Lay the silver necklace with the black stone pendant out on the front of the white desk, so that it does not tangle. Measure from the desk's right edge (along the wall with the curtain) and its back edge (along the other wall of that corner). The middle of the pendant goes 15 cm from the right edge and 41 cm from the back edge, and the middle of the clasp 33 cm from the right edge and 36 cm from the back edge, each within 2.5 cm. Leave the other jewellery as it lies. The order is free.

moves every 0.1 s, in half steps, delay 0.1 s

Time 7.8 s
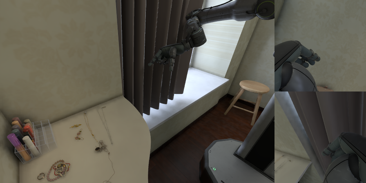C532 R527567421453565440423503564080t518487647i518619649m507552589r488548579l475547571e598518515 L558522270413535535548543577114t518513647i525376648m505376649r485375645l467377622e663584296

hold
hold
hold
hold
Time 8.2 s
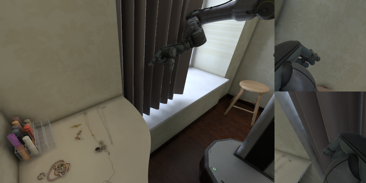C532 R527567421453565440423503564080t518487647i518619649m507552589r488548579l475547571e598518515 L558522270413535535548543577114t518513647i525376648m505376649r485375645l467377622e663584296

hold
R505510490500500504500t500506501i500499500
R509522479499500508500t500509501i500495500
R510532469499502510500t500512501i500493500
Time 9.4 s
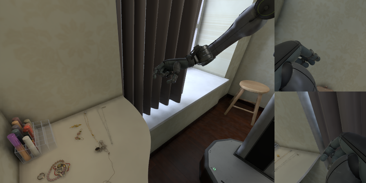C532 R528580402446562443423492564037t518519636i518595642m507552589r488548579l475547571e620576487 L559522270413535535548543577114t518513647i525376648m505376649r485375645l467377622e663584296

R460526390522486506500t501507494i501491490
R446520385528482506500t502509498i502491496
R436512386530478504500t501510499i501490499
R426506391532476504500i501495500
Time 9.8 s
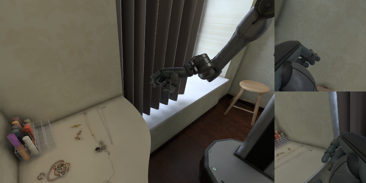C532 R520585383448568448419480555022t520528628i520583630m507552589r488548579l475547571e621593459 L558522270413535535548543577114t518513647i525376648m505376649r485375645l467377622e663584296

R420500393534474502500i500496500
R417496395536472502500t500499500
R417492395536472500500t500499500i500498500
R417490398536472500500t500498500
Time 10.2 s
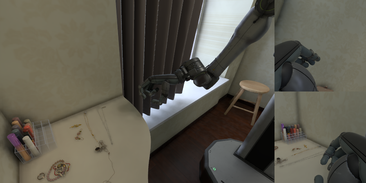C532 R507587364455578456412469535015t520533628i520579630m507552588r488548579l475547571e607595438 L558522270413535535548543577114t518513647i525376648m505376649r485375645l467377622e662584297

R417490398536472500500t500502499i501495498m500500499r500500499l500500499
R417490399536472500500t500501500i500499499m501500500r500501500l500499500
R417488401536472500500t500502500i500498499l500499500
R419486403536472500500i499501501m500500501r500500501
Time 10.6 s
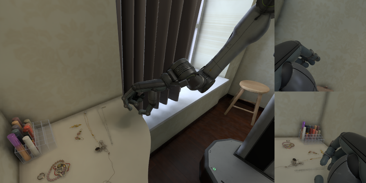C532 R492587346463587467407465512013t520533628i521576629m508552588r488548578l475546571e590590420 L558522270413535535548543577114t518513647i525376648m505376649r485375645l467377622e662584297

R424486409534472500500
R434486420530476500500i500501500l500501500
R450488439524482500500
R471490464514490501500
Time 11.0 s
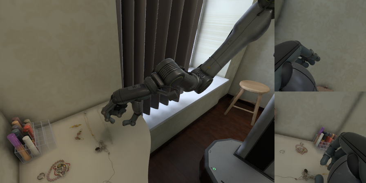C532 R479585330468593480407465489012t520534628i521577629m507552589r488548579l474546571e576580404 L558522270413535535548543577114t518513647i525376648m505376649r485375645l467377622e662584297

hold
hold
hold
hold
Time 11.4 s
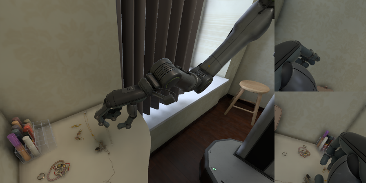C532 R477585327468593483407466485012t520534628i521577629m507552589r488548579l474547571e573577399 L558522270413535535548543577114t518513647i525376648m505376649r485375645l467377622e662584297

R500498502
hold
R500502500498504498500
R496508498496512496500
R492514499491520493500
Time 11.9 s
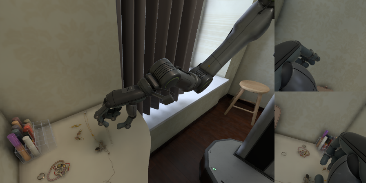C532 R476585327468593483407466487012t520534628i521577629m507552589r488548579l474547571e573576399 L558522270413535535548543577114t518513647i525376648m505376649r485375645l467377622e662584297

R488520497489528491500
R484524497489534489500
R484526497489536487500
R484526497489536487500
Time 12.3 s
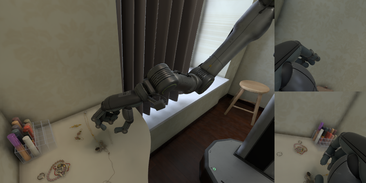C532 R473589327471594482404472505012t520534628i521577629m507552589r488548579l474547571e572575395 L558522270413535535548543577114t518513647i525376648m505376649r485375645l467377622e662584297

R484524497489534487500
R484526499489534487500
R484526499489536487500
R484526499489536487500
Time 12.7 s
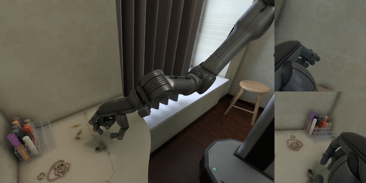C532 R470595327476595481406482527012t520534628i521577629m507552589r488548579l474547571e570571389 L558522270413535535548543577114t518513647i525376648m505376649r485375645l467377622e662584297

R484524497489536489500
R484526499489536489500
R484526499489536487500
R486524499489532487500
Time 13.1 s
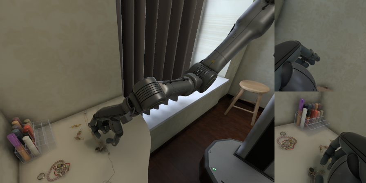C532 R467600326479595479413492549012t520534628i521577629m507552589r488548579l474547571e567565383 L558522270413535535548543577114t518513647i525376648m505376649r485375645l467377622e662584297

R488518499491528489500
R492512501496518494500
R498502500498510498500
hold
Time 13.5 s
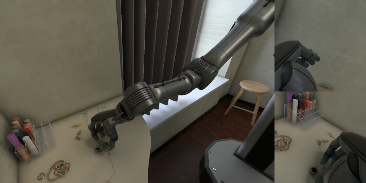C532 R464604326482596477421500562012t520534628i521577629m507552589r488548579l474547571e563558378 L558522270413535535548543577114t518513647i525376648m505376649r485375645l467377622e662584297

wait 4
R504496500
R506494500
hold
hold
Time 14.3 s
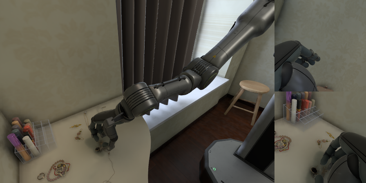C532 R464604326481596477422500562012t520534628i521577629m507552589r488548579l474547571e563558377 L558522270413535535548543577114t518513647i525376648m505376649r485375645l467377622e662584297

hold
R494508498
R484518497
R476528498
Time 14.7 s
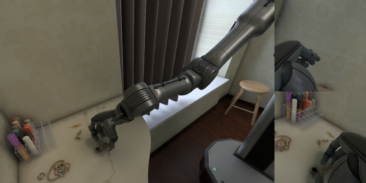C532 R464605325481596477422500562012t520534628i521577629m507552589r488548579l474547571e563558377 L558522270413535535548543577114t518513647i525376648m505376649r485375645l467377622e662584297

R476530498
R484528499
R494524500
R502518502
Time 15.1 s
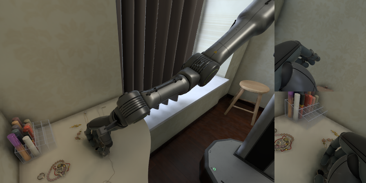C532 R459611325482596477422500562012t520534628i521577629m507552589r488548579l474547571e560551373 L558522270413535535548543577114t518513647i525376648m505376649r485375645l467377622e662584297

R504516500
R506512502
Ri500500501
Rt500499502
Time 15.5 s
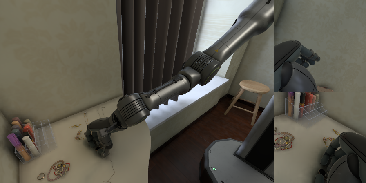C532 R459612325481595477422499562011t520535626i521577629m507552589r488548579l474547571e560550372 L559521270413535535548543577114t518513647i525376648m505376649r485375645l467377622e662584297

hold
Rt500498503
hold
Ri499501501
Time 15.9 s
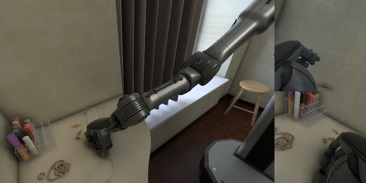C532 R459612325481595477422500562011t520535627i521577629m507552589r488548579l474547571e560550372 L559522270413535535548543577114t518513647i525376648m505376649r485375645l467377622e662584297

Rt501498503
hold
Rt501497503i499501501
hold
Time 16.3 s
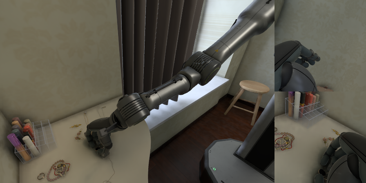C532 R459612325481595477422500562011t521535627i521577629m507552589r488548579l474547571e560550372 L559522270413535535548543577114t518513647i525376648m505376649r485375645l467377622e662584297

Ri499501502
Rt500496504
hold
hold
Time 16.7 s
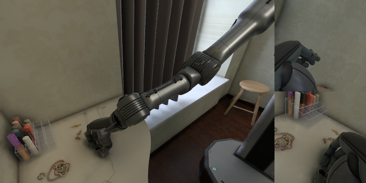C532 R459612325481595477422499562011t521535628i521577630m507552589r488548579l474547571e560550372 L559522270413535535548543577114t518513647i525376648m505376649r485375645l467377622e662584297

R504508502
R504500502t500497503i499500501
R506496502t500502501i501496500
Rt500504500i501494500
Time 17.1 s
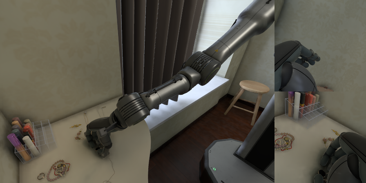C532 R459611325481596477422500562011t521535629i521577631m507552589r488548579l474547571e560550372 L558522270413535535548543577114t518513647i525376648m505376649r485375645l467377622e662584297

R506498502t500504499i501494499
R504498504500500500500t500503499i501494499
Ri501494500
Rt499502500i500495500
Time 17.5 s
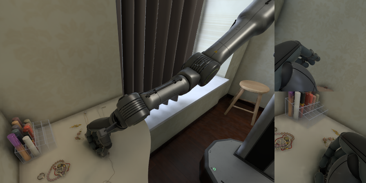C532 R459612325482596477422500562003t521539628i522569630m507552589r488548579l474547571e560551373 L558522270413535535548543577114t518513647i525376648m505376649r485375645l467377622e662584297

Rt499502500i500495500
Rt500504500i500500499
Rt500501499i500497498m500500499r500500499
Rt501502499i501496499m500500497r500500496l501500497
